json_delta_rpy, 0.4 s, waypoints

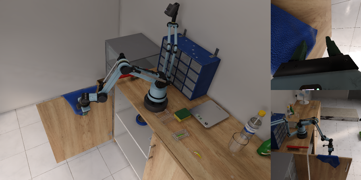R 476 113 706, 30 -30 -91, -64 64 -42, 60. Camera -19 967 1751, 12 -74 -66, -97 -23 8

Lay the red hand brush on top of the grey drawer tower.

{"arm": {"position": {"x": -40.8, "y": 12.6, "z": 92.9}, "rotation": {"roll": 1.8, "pitch": 4.4, "yaw": -0.2}}}
